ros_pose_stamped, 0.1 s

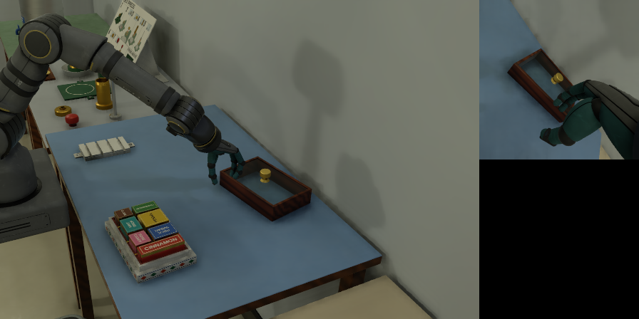R 518 -226 112, 0 -5 -100, 99 16 0, 41, tips 13 13 104, 20 66 105, 5 66 105. Base. Camera 50 -1176 771, 41 76 -50, 89 -45 3
pose: {position: {x: 0.5179, y: -0.2257, z: 0.1120}, orientation: {x: 0.646, y: 0.763, z: -0.019, w: 0.019}}
gripper: {position: 0.0405}
thumb: {thumb_x: 0.0127, thumb_y: 0.0130, thumb_z: 0.1045}
index: {index_x: 0.0196, index_y: 0.0664, index_z: 0.1054}
middle: {middle_x: 0.0052, middle_y: 0.0659, middle_z: 0.1051}
base: {forward: 0.0000, left: 0.0000, turn_left: 0.000}

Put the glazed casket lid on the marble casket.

pose: {position: {x: 0.5991, y: -0.2002, z: 0.1142}, orientation: {x: 0.633, y: 0.773, z: -0.026, w: 0.033}}
gripper: {position: 0.0410}
thumb: {thumb_x: 0.0128, thumb_y: 0.0126, thumb_z: 0.1045}
index: {index_x: 0.0195, index_y: 0.0666, index_z: 0.1054}
middle: {middle_x: 0.0052, middle_y: 0.0661, middle_z: 0.1051}
base: {forward: 0.0002, left: 0.0001, turn_left: 0.000}
